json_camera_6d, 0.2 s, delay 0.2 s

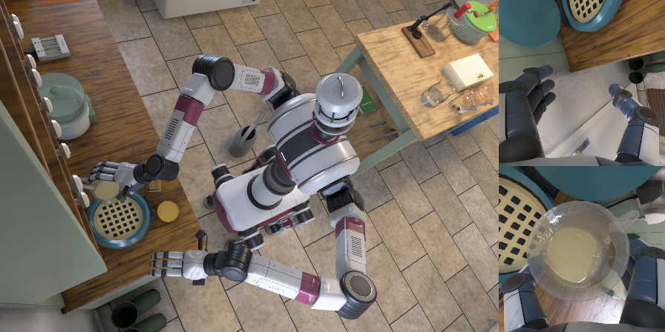R -454 59 1092, -88 23 42, -46 -62 -63, 90, tips 0 -56 145, 23 47 147, 0 52 147, -23 48 147. L -238 291 1000, -88 17 44, 47 35 81, 80, tips 0 49 145, 23 -48 146, 0 -48 147, -23 -48 147. Camera 1261, 29 -37 -88
{"right": {"position": [-0.454, 0.059, 1.092], "rotation": [-0.116, 0.753, -0.648, -0.464, -0.617, -0.635], "gripper": 0.090, "thumb": [0.000, -0.056, 0.145], "index": [0.023, 0.047, 0.147], "middle": [0.000, 0.052, 0.147], "ring": [-0.023, 0.048, 0.147]}, "left": {"position": [-0.238, 0.291, 1.000], "rotation": [0.017, -0.921, 0.390, 0.468, 0.352, 0.811], "gripper": 0.080, "thumb": [0.000, 0.049, 0.145], "index": [0.023, -0.048, 0.146], "middle": [0.000, -0.048, 0.147], "ring": [-0.023, -0.048, 0.147]}}

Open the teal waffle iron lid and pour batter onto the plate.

{"right": {"position": [-0.446, 0.038, 1.101], "rotation": [-0.166, 0.546, -0.821, -0.492, -0.767, -0.411], "gripper": 0.075, "thumb": [0.000, -0.027, 0.143], "index": [0.023, 0.030, 0.146], "middle": [0.000, 0.037, 0.147], "ring": [-0.023, 0.032, 0.146]}, "left": {"position": [-0.237, 0.291, 1.000], "rotation": [0.016, -0.921, 0.390, 0.468, 0.352, 0.811], "gripper": 0.080, "thumb": [0.000, 0.049, 0.145], "index": [0.023, -0.048, 0.147], "middle": [0.000, -0.048, 0.147], "ring": [-0.023, -0.048, 0.147]}}
